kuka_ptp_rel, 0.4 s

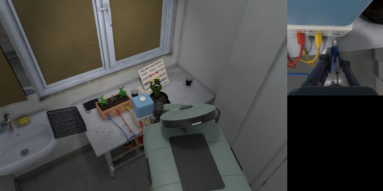R joints 65 96 -89 138 -97 79 -122, 607 40 57, 23 7 -97, 28 -96 0, 16. Torso joints 599. Base. Camera -438 283 1404, 71 -11 -70, -15 -99 0

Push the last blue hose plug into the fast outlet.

PTP_REL {A1 -2.53, A2 0.24, A3 -0.17, A4 -3.69, A5 1.47, A6 0.65, A7 0.04}
GRIP(0.1)
